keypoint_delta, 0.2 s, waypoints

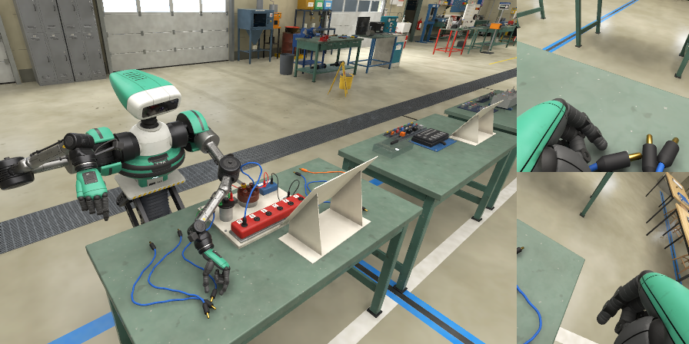R -440 597 798, 1 100 0, 52 -1 -85, 16, tips 15 25 124, 16 68 125, 6 44 74, -10 40 66, -21 39 60. L -117 903 786, -11 76 -64, -99 -2 15, 20, tips 15 -21 124, 15 -71 125, 6 -43 73, -9 -40 65, -21 -39 58. Base. Camera 917, 2 48 88, 100 -4 0

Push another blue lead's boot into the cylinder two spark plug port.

R500500500503500496498500504t500500500i500500500m500500500r500500500l500500500 L501501500519501497479500503t502481495i502516497m500500498r499500498l500500499 B500500500
